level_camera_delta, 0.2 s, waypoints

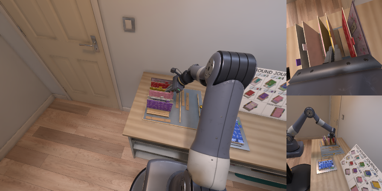R 161 610 549, -55 83 14, 20 -4 98, 5. Base. Camera 731, 0 77 64, 100 0 0

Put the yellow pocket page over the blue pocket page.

R501498502498500501495 B500500500
